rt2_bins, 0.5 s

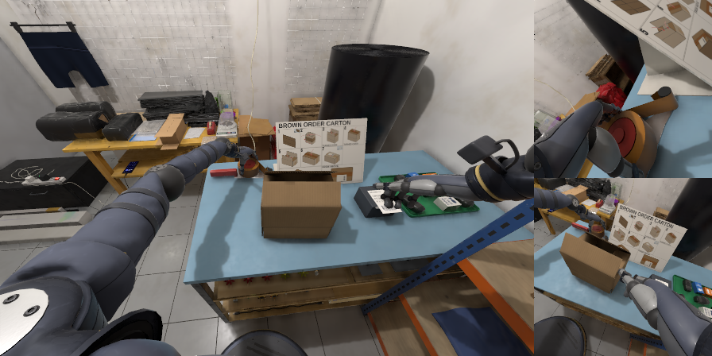R 421 -180 1073, -32 22 -92, 91 32 -24, 0, tips 62 98 79, 23 84 108, 4 93 115, -14 92 111, -33 84 97. L 774 319 827, 13 -4 -99, -94 31 -14, 96, tips 15 10 123, 21 -106 124, 3 -106 125, -13 -103 122, -28 -100 105. Base. Head 17 43. Camera 129 24 1396, 70 22 -68, 30 -96 0

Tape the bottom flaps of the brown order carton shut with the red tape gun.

0 128 128 128 128 128 128 255 129 127 128 128 127 127 128 125 126 128 125 127 129 124 126 128 128 133 128 128 128 25 127 129 128 128 128 128 128 128 128 128 128 128 128 128 128 128 128 128 128 128
